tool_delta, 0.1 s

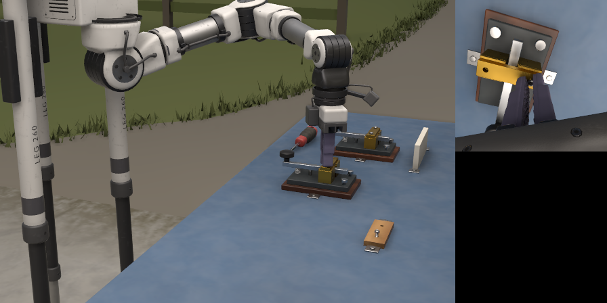R 206 451 1336, 0 100 0, 11 0 -99, 7. Base. Camera 1375, 0 31 95, 100 0 0

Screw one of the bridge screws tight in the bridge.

R500500500500500563493 B500500500
